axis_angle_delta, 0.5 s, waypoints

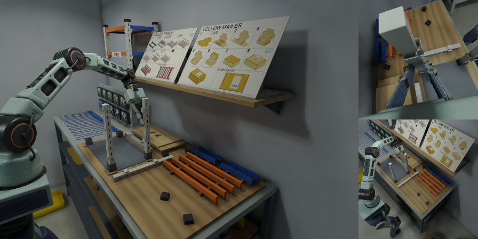R 574 154 224, 0 -63 -77, -100 0 0, 24. Base. Camera 70 -777 568, 59 75 -30, 79 -62 1

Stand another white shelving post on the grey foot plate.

position: 0.0 0.0 -0.3; rotation: -0.79 -0.60 -0.10 0.5; gripper: 3.9
base: 0.0 0.0 0.0
